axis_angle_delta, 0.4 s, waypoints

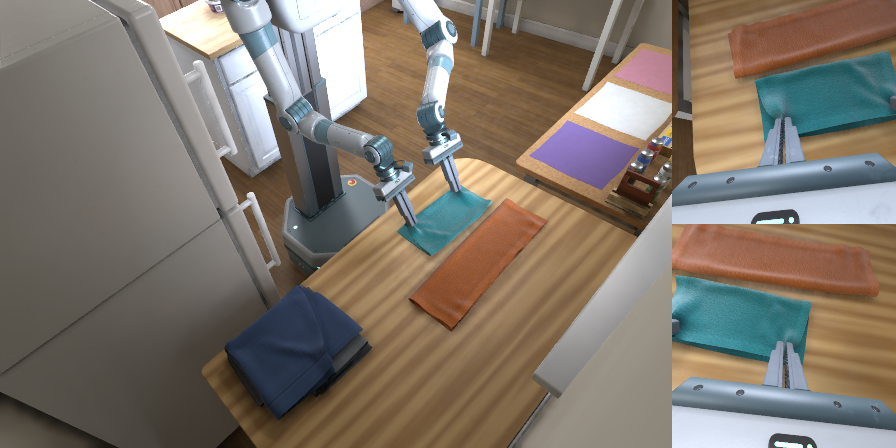R 616 -164 818, 51 0 -86, -1 -100 0, 5. L 633 43 817, 50 -7 -86, -13 -99 0, 5. Base. Camera 1173 -855 1882, -53 38 -76, 69 71 -12

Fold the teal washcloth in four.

right position: -0.7 0.1 -1.0; rotation: -0.11 0.39 -0.91 0.2; gripper: 0.7
left position: -0.6 0.3 -1.1; gripper: 0.7
base: 0.0 0.0 0.0
